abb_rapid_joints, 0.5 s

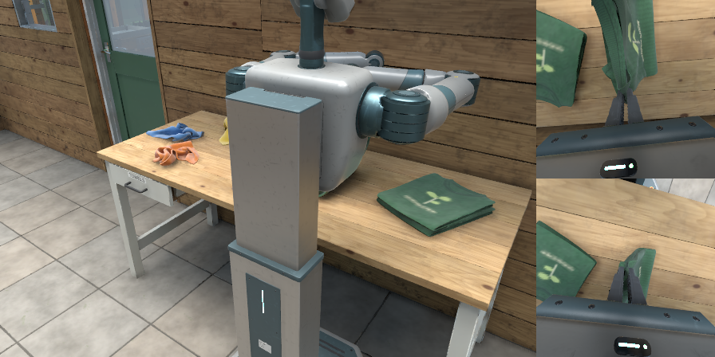R joints 85 7 -88 117 86 -92 106, 418 72 1021, 0 2 -100, -6 100 2, 9. L joints 86 23 -86 90 85 -93 71, 647 87 1022, 1 1 -100, -7 100 1, 8. Torso joints 784. Base. Camera -863 -551 1648, 70 53 -47, 59 -81 -3
T_ROB_R: MoveAbsJ [85.4,7.0,-88.4,117.4,86.1,-92.2,106.5], vmax, fine, tool0;
T_ROB_R: g_MoveTo 9.5;
T_ROB_L: MoveAbsJ [85.6,23.3,-85.7,90.2,85.0,-93.1,70.6], vmax, fine, tool0;
T_ROB_L: g_MoveTo 8.2;
Set_torso [784.3];
Set_base [0.0,0.0,0.0];

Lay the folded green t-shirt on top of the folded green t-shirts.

T_ROB_R: MoveAbsJ [92.6,6.1,-82.7,116.5,95.3,-95.7,107.1], vmax, fine, tool0;
T_ROB_R: g_MoveTo 5.5;
T_ROB_L: MoveAbsJ [91.0,23.4,-82.1,89.9,90.3,-98.0,70.4], vmax, fine, tool0;
T_ROB_L: g_MoveTo 4.3;
Set_torso [786.5];
Set_base [0.0,-0.2,0.0];
